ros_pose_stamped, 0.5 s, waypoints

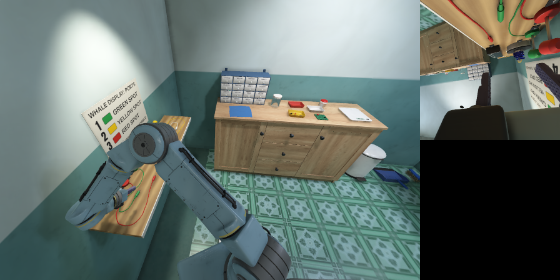R 486 334 126, 66 -47 -59, 58 81 0, 72. Base. Head -21 40. Camera 19 154 711, 71 -28 -64, -37 -93 0
pose: {position: {x: 0.4856, y: 0.3335, z: 0.1263}, orientation: {x: 0.271, y: 0.848, z: -0.140, w: 0.433}}
gripper: {position: 0.0720}
base: {forward: 0.0000, left: 0.0000, turn_left: 0.000}
head: {pan: -0.374, tilt: 0.701}

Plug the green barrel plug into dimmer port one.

pose: {position: {x: 0.4792, y: 0.3455, z: 0.1226}, orientation: {x: 0.269, y: 0.851, z: -0.134, w: 0.430}}
base: {forward: -0.0001, left: 0.0001, turn_left: 0.000}
